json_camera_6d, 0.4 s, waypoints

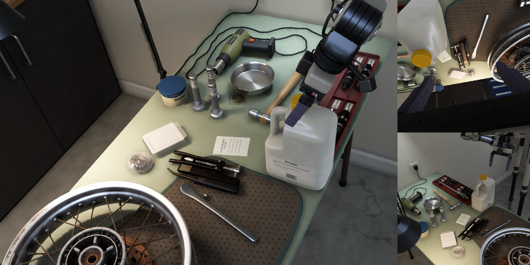R 212 -65 941, -28 56 78, -40 67 -63, 110. Camera 1031, -15 -67 -72
{"arm": {"position": [0.212, -0.065, 0.941], "rotation": [0.876, 0.481, -0.037, -0.395, 0.671, -0.627], "gripper": 0.110}}

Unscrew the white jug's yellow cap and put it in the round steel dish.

{"arm": {"position": [0.232, -0.093, 0.977], "rotation": [0.320, 0.812, -0.488, -0.916, 0.132, -0.379], "gripper": 0.110}}
